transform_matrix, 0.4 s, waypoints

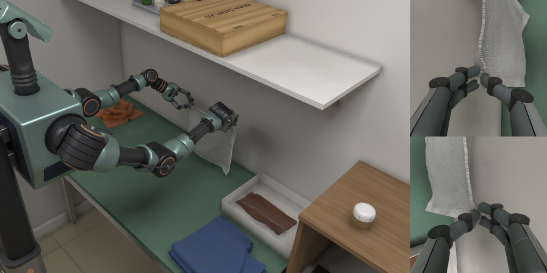R 808 -132 311, 68 34 -65, 70 -1 72, 0, tips 0 -6 146, 12 8 148, -12 6 148. L 809 127 292, 63 -48 -61, -70 0 -72, 0, tips 0 10 146, 12 -6 148, -12 -6 146. Base. Camera -298 -1027 1243, 59 56 -58, 71 -71 4
right matrix: -0.238 0.696 0.678 0.808 0.941 -0.006 0.337 -0.132 0.239 0.718 -0.654 0.311; gripper: 0.000; thumb: 0.000 -0.006 0.146; index: 0.012 0.008 0.148; middle: -0.012 0.006 0.148
left matrix: -0.339 -0.696 0.633 0.809 -0.880 -0.004 -0.475 0.127 0.333 -0.718 -0.611 0.292; gripper: 0.000; thumb: 0.000 0.010 0.146; index: 0.012 -0.006 0.148; middle: -0.012 -0.006 0.146
base: 0.000 0.000 0.000

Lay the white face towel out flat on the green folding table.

right matrix: -0.190 0.821 0.538 0.686 0.940 -0.006 0.341 -0.132 0.283 0.571 -0.771 0.206; thumb: 0.000 0.016 0.134; index: 0.012 -0.010 0.139; middle: -0.012 -0.011 0.139
left matrix: -0.269 -0.819 0.507 0.693 -0.881 -0.003 -0.474 0.126 0.390 -0.574 -0.720 0.194; thumb: 0.000 -0.011 0.135; index: 0.012 0.012 0.138; middle: -0.012 0.009 0.140
